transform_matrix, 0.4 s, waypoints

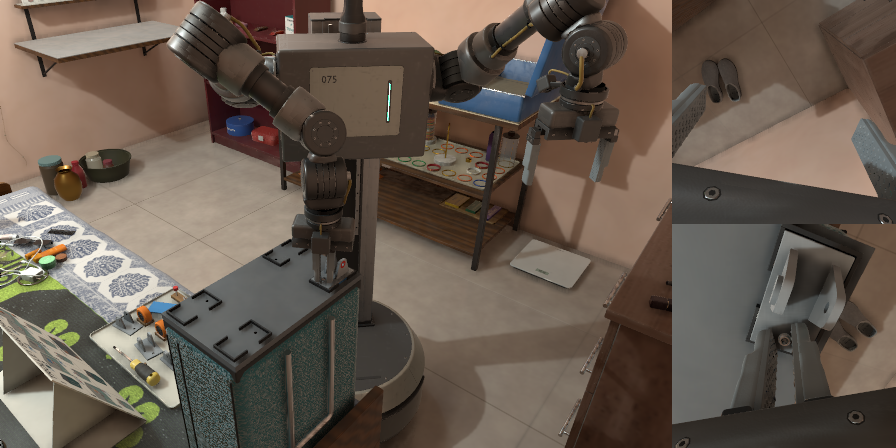R 501 -110 904, 0 0 -100, 23 97 0, 13. L 564 289 1129, 0 0 -100, 0 100 0, 110. Base. Camera 1321 -181 1518, -85 10 -52, 11 99 1
right matrix: -0.973 0.231 0.002 0.501 0.231 0.973 -0.005 -0.110 -0.003 -0.004 -1.000 0.904; gripper: 0.013
left matrix: -1.000 0.000 -0.001 0.564 0.000 1.000 0.000 0.289 0.001 0.000 -1.000 1.129; gripper: 0.110
base: 0.000 0.000 0.000

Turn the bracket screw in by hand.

right matrix: -0.740 0.672 0.003 0.501 0.672 0.740 -0.004 -0.110 -0.005 -0.001 -1.000 0.903; gripper: 0.000
left matrix: -1.000 0.000 -0.001 0.563 0.000 1.000 -0.001 0.289 0.001 -0.001 -1.000 1.128
